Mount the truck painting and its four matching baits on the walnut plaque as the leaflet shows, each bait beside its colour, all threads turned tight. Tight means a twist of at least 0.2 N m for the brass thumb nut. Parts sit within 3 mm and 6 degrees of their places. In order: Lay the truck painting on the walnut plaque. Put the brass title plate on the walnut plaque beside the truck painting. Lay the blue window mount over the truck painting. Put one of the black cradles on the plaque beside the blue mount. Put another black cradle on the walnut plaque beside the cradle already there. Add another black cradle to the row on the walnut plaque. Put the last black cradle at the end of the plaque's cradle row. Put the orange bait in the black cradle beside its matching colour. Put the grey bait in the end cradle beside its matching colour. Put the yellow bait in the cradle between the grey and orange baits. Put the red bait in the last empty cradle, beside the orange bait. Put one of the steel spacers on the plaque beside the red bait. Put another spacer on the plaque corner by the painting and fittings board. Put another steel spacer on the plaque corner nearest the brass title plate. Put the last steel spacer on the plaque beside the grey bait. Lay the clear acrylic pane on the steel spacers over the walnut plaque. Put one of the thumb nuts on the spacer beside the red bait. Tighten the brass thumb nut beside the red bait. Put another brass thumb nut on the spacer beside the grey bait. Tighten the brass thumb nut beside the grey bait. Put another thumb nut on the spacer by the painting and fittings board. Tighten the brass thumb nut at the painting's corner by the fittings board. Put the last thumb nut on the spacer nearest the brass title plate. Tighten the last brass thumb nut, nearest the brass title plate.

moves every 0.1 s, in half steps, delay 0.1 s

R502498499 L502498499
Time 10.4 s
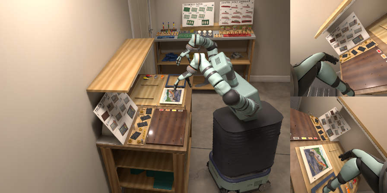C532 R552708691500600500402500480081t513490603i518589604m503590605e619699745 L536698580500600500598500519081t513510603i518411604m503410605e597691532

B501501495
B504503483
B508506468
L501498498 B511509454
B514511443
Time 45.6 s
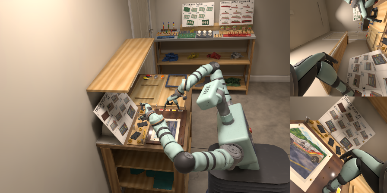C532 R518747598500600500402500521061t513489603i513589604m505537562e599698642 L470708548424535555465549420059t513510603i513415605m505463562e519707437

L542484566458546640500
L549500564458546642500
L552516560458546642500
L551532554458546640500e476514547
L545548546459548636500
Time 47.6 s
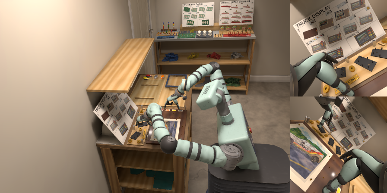C532 R519747598500600500402500521061t513489603i513589604m505537562e599699642 L465754565497597522599506486059t513510603i513415605m505463562e506719478

L477492487474506526500e501506519
L482492489479504521500e501508513
L488494490485504517500e499508512
L493494494491502510500e500506508
L497494495495500505500e500504506
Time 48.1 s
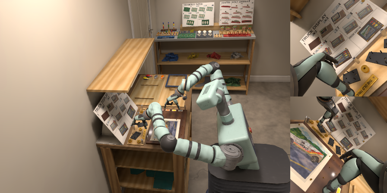C532 R518747598500600500402500521061t513489603i513589604m505537562e599698642 L460753562481598505596520480059t513510603i513415605m505463562e507720481

Le499508504
hold
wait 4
L503498497
hold
hold
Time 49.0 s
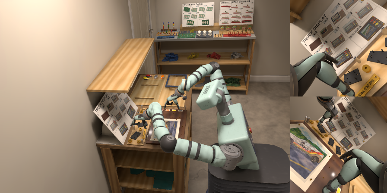C532 R518747598500600500402500521061t513489603i513589604m505537562e599698642 L460753562480598504596520480059t513510603i513415605m505463562e506721481

hold
hold
L503496497
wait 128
L503510497501500504500e501498498
L503526497504500509500e499498496
L503534497503500511500e497506495
L503540497504500509500e498506501
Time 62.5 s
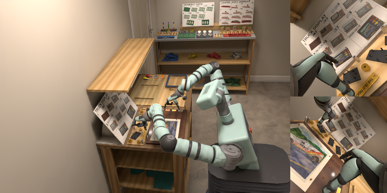C532 R518747598500600500402500521061t513489603i513589604m505537562e599699642 L460757561475597505595525480059t513510603i513415605m505463562e506720480

L502536499502500507500e499504502
L503528497e500500506
L503520497e502496509
L501512498e502498509
L500504500e501500511
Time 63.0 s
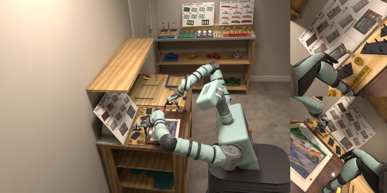C532 R518747598500600500402500521061t513489603i513589604m505537562e599699642 L460766561471596506594529480059t513510603i513415605m505463562e507719481

L498498501e502500509
L494496500
L494496500
L493498502
L493498502
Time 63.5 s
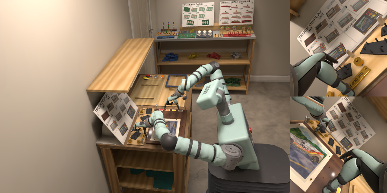C532 R518747598500600500402500521061t513489603i513589604m505537562e599698642 L458767562472596506594529480059t513511603i513415605m505463562e507719482

L495496503
L495496503
L495496503
L496496501
L499488498
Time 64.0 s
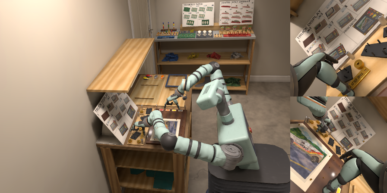C532 R518747598500600500402500521061t513489603i513589604m505537562e599698642 L456766564472596506594529480059t513511603i513415605m505463562e507719484

L505478497501500498500
L510474501498498493500
L512476501497498487500
L510480503497500487500
L510484503497502489500
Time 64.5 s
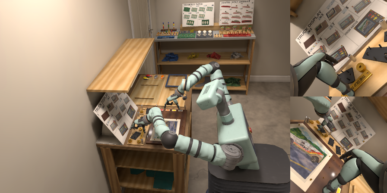C532 R518747598500600500402500521061t513489603i513589604m505537562e599698642 L458762564478597504596522481059t513511603i513415605m505463562e509716485

L508488500498500491500
L506490500500500494500
hold
hold
hold
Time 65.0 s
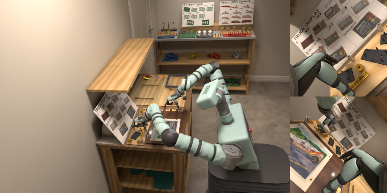C532 R518747598500600500402500521061t513489603i513589604m505537562e599698642 L459760565484599503597516480059t513511603i513415605m505463562e509716486

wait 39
L504498499501500498500t500497501i500503500
L506502500499498496500t500492501i499508495
L508504502499498496500t500489497i500510490
L508502502499500496500t500488492i500508488
L506502500499500496500t500489488i501508489
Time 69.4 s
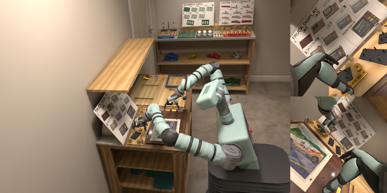C532 R518747598500600500402500521061t513489603i513589604m505537562e599698642 L460761566487599503597513480044t513501603i513426600m505463562e509716487

L506502500499498496500t500490489i501510494
L508504502499498496500t501488493i501511497
L508504502499500496500t501489496i500507499
L508502502501500496500t501491499i500505500
L508502502502500494500t500497500i500504500
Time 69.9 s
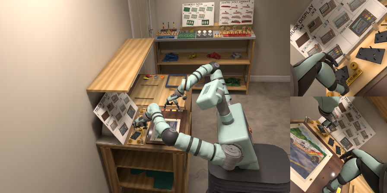C532 R518747598500600500402500521061t513489603i513589604m505537562e599698642 L462763567492600502598509481020t514484591i514439592m505463562e509717489

L508504500500500494500
L508504500499498496500
L508504502499498496500t500498500i500501500
L508504502499500496500t500497500
L506502500t500500499i500501500
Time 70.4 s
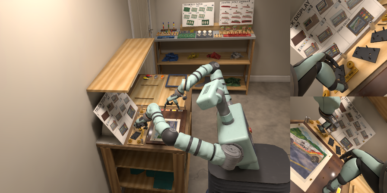C532 R518747598500600500402500521061t513489603i513589604m505537562e599698642 L464765568497600501598504482016t514481591i514442592m505463562e510718491

L504500499501500498500t500497498i501505498m500500499
L504500499499498498500t500499500i500501500m499500500
L504500499499498498500t500497499i500503499m500500499
L504500499501500498500t500500501i499497501m500500501
L504500499501500498500
